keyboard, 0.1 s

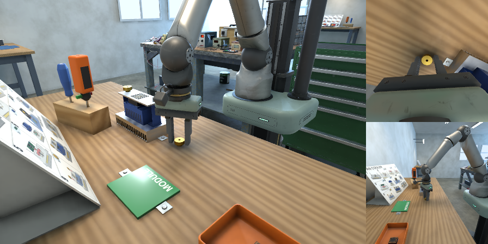R -16 302 538, 0 100 0, -95 0 32, 36. Base. Camera 321, -1 42 91, 100 2 0

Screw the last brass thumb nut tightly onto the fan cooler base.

-
